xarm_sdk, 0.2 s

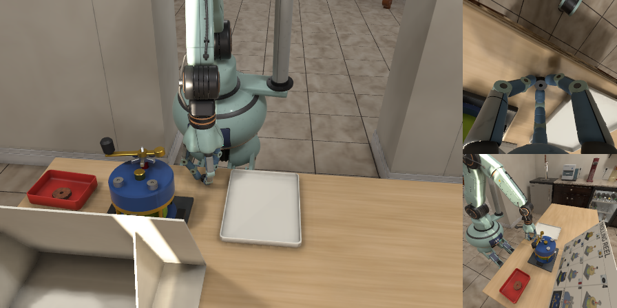R 388 89 16, 0 -1 -100, -5 100 -1, 20, tips 0 -16 148, 16 10 147, -16 10 147. Base. Camera 1197 334 661, -80 -18 -57, -22 98 0
arm.set_servo_cartesian([388.1, 88.6, 16.3, -179.7, -0.1, -176.9])
arm.set_gripper_position(117)
arm.move_thumb(0.0, -16.1, 147.5)
arm.move_index(16.0, 9.7, 147.0)
arm.move_middle(-15.9, 9.6, 147.2)
base.move(0.0, 0.0, 0.0)

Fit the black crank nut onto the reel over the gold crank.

arm.set_servo_cartesian([388.1, 88.6, 16.0, -179.7, -0.2, -176.9])
arm.set_gripper_position(19)
arm.move_thumb(0.0, -7.2, 142.4)
arm.move_index(5.1, 2.7, 140.4)
arm.move_middle(-5.0, 3.1, 140.6)
